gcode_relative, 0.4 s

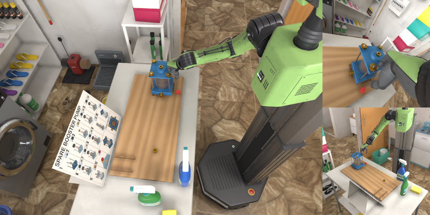R 372 -385 210, 0 0 -100, 39 -92 0, 24, tips 15 22 125, 14 79 126, 6 44 74, -10 40 66. Base. Camera 531 427 1169, -5 -54 -84, -98 19 -7

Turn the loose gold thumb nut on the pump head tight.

G91 G1 X5.7 Y12.0 Z-0.6 A-0.2 B-0.1 C6.2 S19.1
M100 (index) 0.6 -5.2 -0.9
M100 (base) -0.2 0.0 0.0
